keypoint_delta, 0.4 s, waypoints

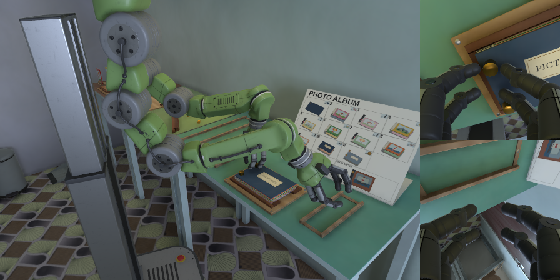R 329 501 613, 68 73 -8, 65 -54 54, 30, tips 18 -23 147, 18 22 146, -18 22 146, -18 -23 146. L 134 562 892, -8 100 -2, 21 0 -98, 24, tips 19 20 146, 18 -20 146, -18 -20 147, -18 20 146. Base. Camera 611, -2 46 89, 100 5 0

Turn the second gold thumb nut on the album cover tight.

R500500500502498503497503498t500500500i500500500m500500500r500500500 L504500494537500513484500462t500500500i500500500m500500500r500500500 B500500500
